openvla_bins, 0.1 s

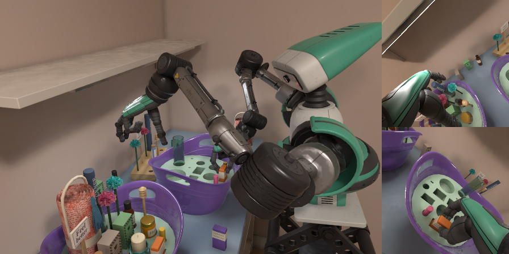R 119 155 1037, 4 94 34, -94 -8 33, 16, tips 15 33 124, 24 64 125, 6 63 125, -10 43 56, -22 42 51. L -126 31 755, 2 93 37, 95 10 -30, 96, tips 15 12 123, 24 -105 124, 6 -106 125, -10 -40 66, -22 -39 60. Base. Camera 684, -2 -93 -37

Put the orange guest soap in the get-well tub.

128 128 128 128 128 128 2 128 128 128 128 128 128 128 128 128 128 128 128 128 128 128 128 128 128 128 128 128 255 128 128 128 128 128 128 128 128 128 128 128 128 128 128 128 128 128 128
